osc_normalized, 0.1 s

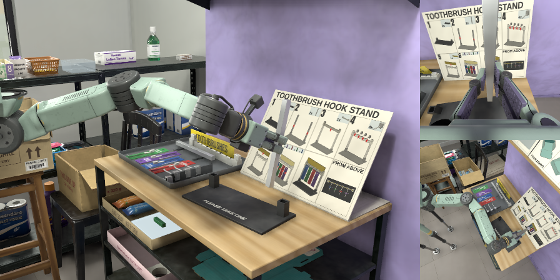R 823 -450 1037, 88 21 -44, 18 -98 -10, 15. Base. Camera 221 -1261 1350, 44 85 -29, 89 -46 0

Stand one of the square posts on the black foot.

[0.003, -0.071, -0.013, -0.035, -0.053, 0.046, 1.00, 0.000, 0.000, 0.000]
